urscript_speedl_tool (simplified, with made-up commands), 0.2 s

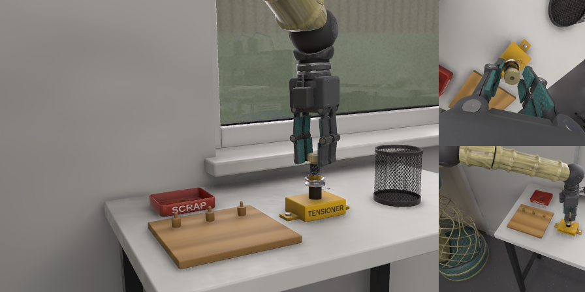R 178 171 825, 1 100 0, 73 -1 -69, 38. Base. Camera 1222, -1 18 98, 100 4 0

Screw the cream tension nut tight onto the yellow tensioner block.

speedl(in_tool([0.000, 0.000, 0.000, 0.00, -0.01, -0.01]), a=5)
rq_move(200)
set_base([0.000, 0.000, 0.00])
